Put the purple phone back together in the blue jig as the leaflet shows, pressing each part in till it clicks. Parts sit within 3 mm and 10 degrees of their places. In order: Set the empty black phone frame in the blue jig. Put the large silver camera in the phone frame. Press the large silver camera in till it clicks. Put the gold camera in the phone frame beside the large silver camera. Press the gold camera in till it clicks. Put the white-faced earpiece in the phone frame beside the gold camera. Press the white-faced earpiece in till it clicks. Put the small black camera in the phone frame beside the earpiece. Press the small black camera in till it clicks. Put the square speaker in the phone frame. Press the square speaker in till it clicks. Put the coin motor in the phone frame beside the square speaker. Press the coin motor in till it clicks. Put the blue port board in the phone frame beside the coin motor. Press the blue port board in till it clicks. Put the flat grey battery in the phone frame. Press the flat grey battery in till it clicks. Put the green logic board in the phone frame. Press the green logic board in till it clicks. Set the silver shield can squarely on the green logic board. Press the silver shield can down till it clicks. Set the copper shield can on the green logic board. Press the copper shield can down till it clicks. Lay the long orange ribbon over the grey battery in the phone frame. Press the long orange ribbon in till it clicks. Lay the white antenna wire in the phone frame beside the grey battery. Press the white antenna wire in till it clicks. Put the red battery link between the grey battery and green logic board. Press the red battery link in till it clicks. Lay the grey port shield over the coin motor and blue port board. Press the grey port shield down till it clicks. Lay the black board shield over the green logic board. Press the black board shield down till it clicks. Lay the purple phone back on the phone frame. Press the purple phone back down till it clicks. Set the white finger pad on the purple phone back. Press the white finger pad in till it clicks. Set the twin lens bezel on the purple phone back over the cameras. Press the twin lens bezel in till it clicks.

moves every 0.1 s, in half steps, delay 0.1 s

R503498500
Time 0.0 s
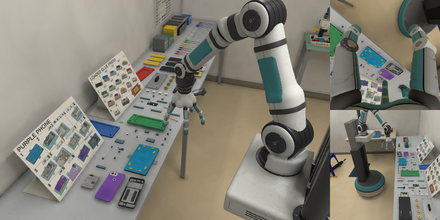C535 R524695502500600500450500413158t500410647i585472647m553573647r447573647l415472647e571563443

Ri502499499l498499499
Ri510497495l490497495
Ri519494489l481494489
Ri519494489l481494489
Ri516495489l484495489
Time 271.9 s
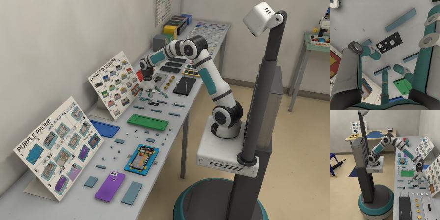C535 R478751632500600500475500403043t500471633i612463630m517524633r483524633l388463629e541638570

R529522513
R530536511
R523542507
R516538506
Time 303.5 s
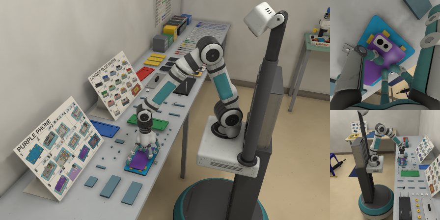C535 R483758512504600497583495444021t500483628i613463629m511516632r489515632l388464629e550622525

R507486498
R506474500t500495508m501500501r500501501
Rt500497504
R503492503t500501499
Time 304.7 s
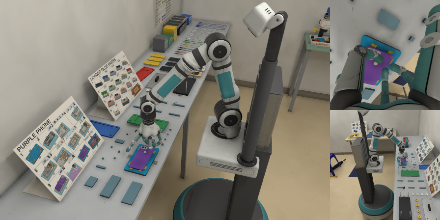C535 R486750524502600498563497422023t500480633i613463629m512516633r489516633l388464629e560619529

R534488615503586500500
R534492617503588500500
R534496617503588500500
R534498617501588499500
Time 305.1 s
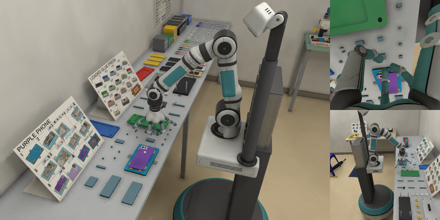C535 R493748548500600499504499400023t500480633i613463629m512516633r489516633l388464629e568618533

R532500619501588499500
R532500619501588499500
R534500617500588497500
R532502619498588496500
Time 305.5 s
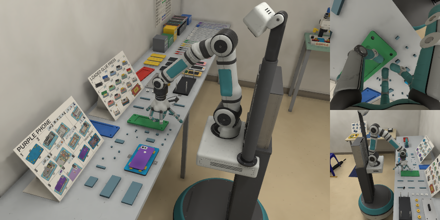C535 R499747573499600499441499419023t500480633i613463629m512516633r489516633l388464629e567618538

R532504619494588497500
R532508619489586498500
R531512612483580501500
R529518599478572504500
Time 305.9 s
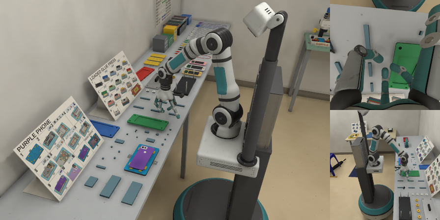C535 R506748599499600493404497472023t500480633i613463629m512516633r489516633l388464629e562621549

R525524577478556507500
R517532550482538508500
R508526527489520506500
R502512507
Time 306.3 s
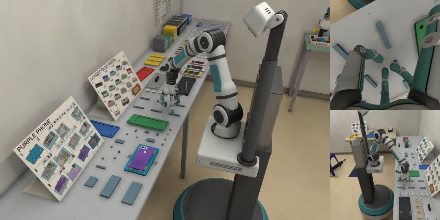C535 R510754616489597479402493517023t500480633i613463629m512516633r489516633l388464629e559627564

hold
hold
hold
hold
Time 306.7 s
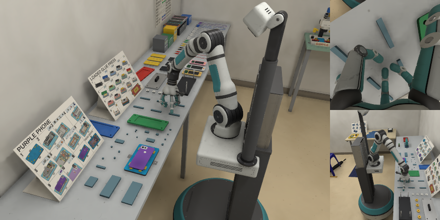C535 R510756617488597477402492519023t500480633i613463629m512516633r489516633l387463629e559628566

R501500499500502500500
hold
R501500499500500500500l501500501
R501502499
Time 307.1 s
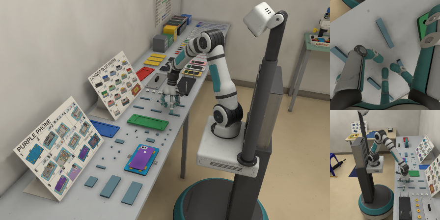C535 R510756617488597477402492520023t500480633i613463629m512516633r489516633l387464629e559628566

Rl501500502
hold
Rl501500501
Rl499500499
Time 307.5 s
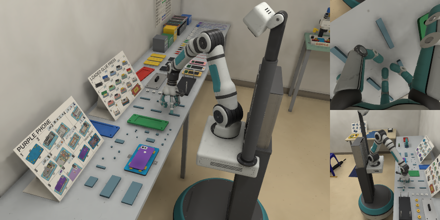C535 R510756617488597478402492520023t500480633i613463629m512516633r489516633l387463629e559628566

Rl499500499
R495500493l498499498
R490498488l498499498
R487498485l500500499
R487498485l499500499
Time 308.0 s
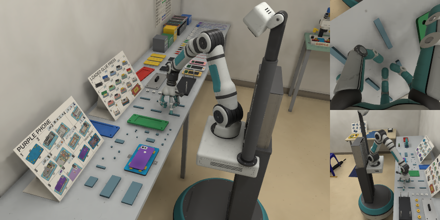C535 R509756615488597478402493520023t500480633i613463629m512516633r489516633l386463628e558627566

R485498484l501500500
R485498484l501500501
R487498485
R487498485
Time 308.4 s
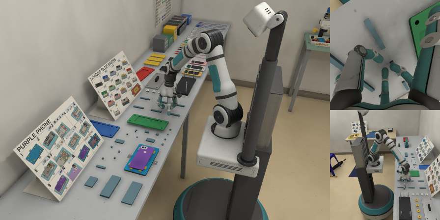C535 R506756612488597478402492520023t500480633i613463629m512516633r489516633l386463628e557627564

R489498482
R491500481l501501501
R493500480
R493498480
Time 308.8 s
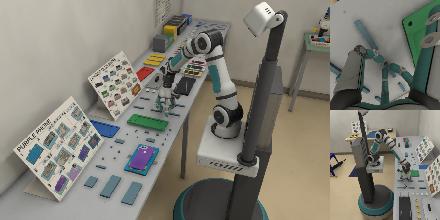C535 R503756609488597478402492520023t500480633i613463629m512516633r489516633l386463628e556627563

R493498480l502501502
R494498483
R494498483
R494500486l502500502
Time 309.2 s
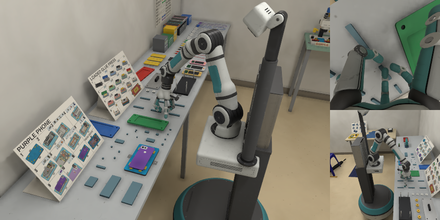C535 R501756605488597478402492520023t500480633i613463629m512516633r489516633l387464629e556626561

R497500492
Rl501500502
hold
hold
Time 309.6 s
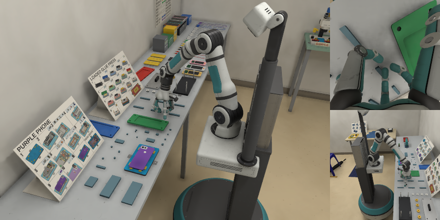C535 R500756603488597478402492520023t500480633i613463629m512516633r489516633l387463629e556626560

Rl500500501
R501496499t500498500m501501500r499501500l500500501
R501488499t500497500m501502500r498502500
R501478501500500500500
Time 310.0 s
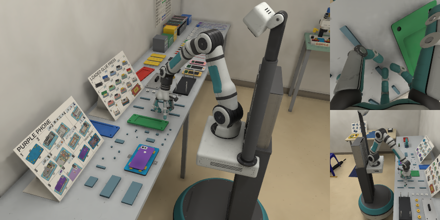C535 R500756603488597478402492520024t500480633i613463629m512516633r489516633l387463629e556626560

R503468506510502495500
R506466511519506491500
R514474523525514485500l499500499
R523486540527520482500
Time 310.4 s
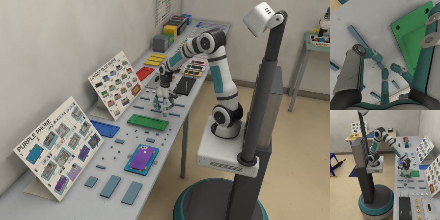C535 R501750604491598485402494521028t500478633i613463629m513518633r487518633l388464630e559623555

R534494564519530485500
R542500582510538492500l498499498
R542508582503538497500
R536514568501532499500
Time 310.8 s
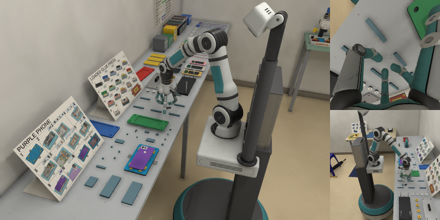C535 R508748618500600499409500542029t500477633i613463629m513518633r487518633l389464631e560623556

R523522543501522499500l499500499
R511528521
R505520507501502501500
hold
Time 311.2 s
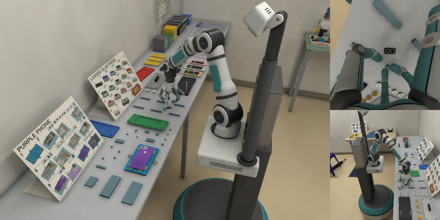C535 R513753628500600500417501556029t500477633i613463629m513518633r487518633l388464630e558627563

Rl498499498
hold
hold
Rl499500499
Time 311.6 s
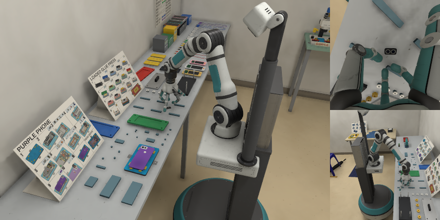C535 R513754628500600500417500557029t500477633i613463629m513518633r487518633l388464630e558627564

hold
R501498496
hold
hold
hold
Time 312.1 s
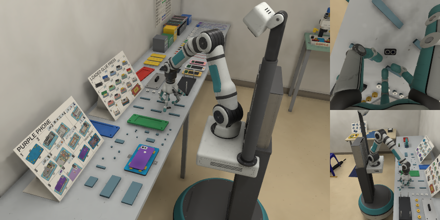C535 R513754628500600500417500556029t500477633i613463629m513518633r487518633l387463629e558627564

R500486497500516500500
R498476493500532500500
R495480487500548500500
R492492485500558500500
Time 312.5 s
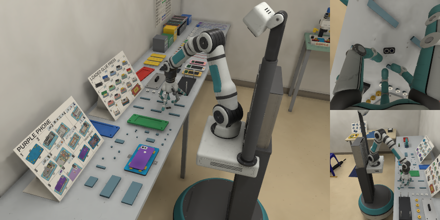C535 R513752627500600500425500566029t500477633i613463629m513518633r487518633l387463629e559626562

R494506486500556500500
R497520489500548500500
R497536492500536500500
R497546494500524500500
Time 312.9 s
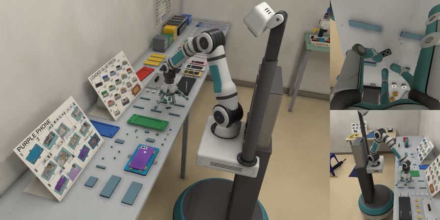C535 R511753625500600500457500590029t500477633i613463629m513518633r487518633l387463629e558626561

R500542497500514500500
R501530499
R501514499
hold
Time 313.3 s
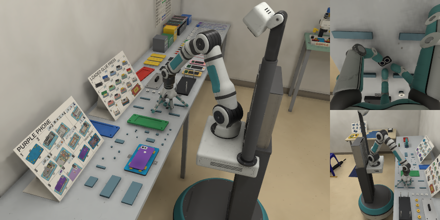C535 R511762624501600500468500595029t500477633i613463629m513518633r487518633l387463629e555629565

hold
Rt500504500m498497500r502497500
Rt500505500m497496500r503496500
Rt500505500m497496500
Rt500505500m497496500r503496500
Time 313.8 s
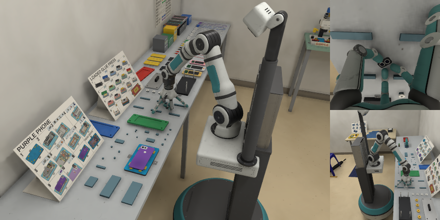C535 R510762624500600500468500595024t500480633i613463629m511516633r488516633l387463629e554629566

Rt500505500m497496500r503496500
Rt500501499m499499499r501499499l501500500
Rt500502497i496501504m499498497r501498497l504501503
Rt500503498i494502505m499497498r501497498l506502505
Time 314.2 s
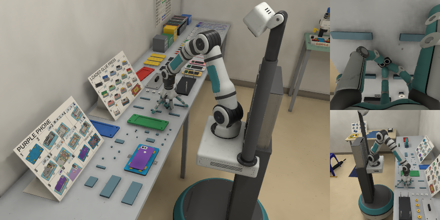C535 R511762624500600500468500595017t500483634i613463629m509514634r491514634l387464629e555629565

Rl504501504
Ri496501503m500497500l504501503
Rt500503498i495502504l505501504
Ri495502504l506502504
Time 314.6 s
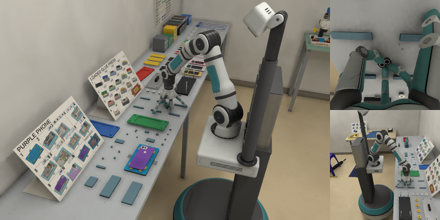C535 R510762624500600500468500595017t500483633i608465633m508514633r491514633l392465633e554629565

hold
R501496499
R501490499
R500476492500496500500
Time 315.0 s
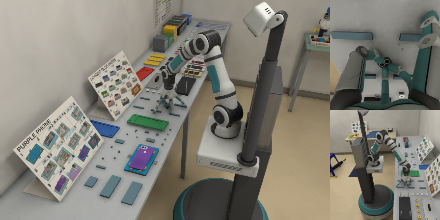C535 R511762624500600500468500595017t500483633i606466635m509513633r491513633l396466636e555628565

R495458479500486500500
R485446454500468500500
R475446426500448500500i498500501r499497499l501500501
R469454404500432500500
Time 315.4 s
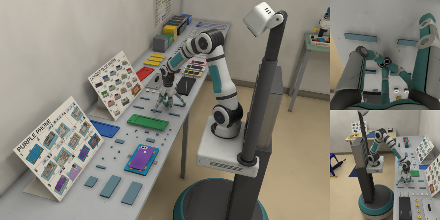C535 R509754619500600500457500590017t500483633i603467637m509513633r491513633l398467637e558625559

R465466393499424501500
R464478388499420501500
R462488387499418501500
R462494387499418499500
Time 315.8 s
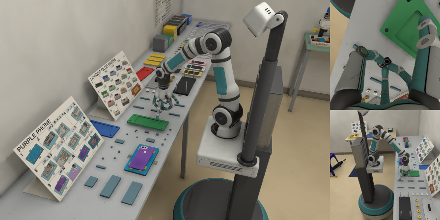C535 R501747596500600501416500554017t500483633i601467638m509513633r491513633l398467638e563620545

R462498387499418499500
R461500386497418500500
R461498386499420501500
R462500387499420501500
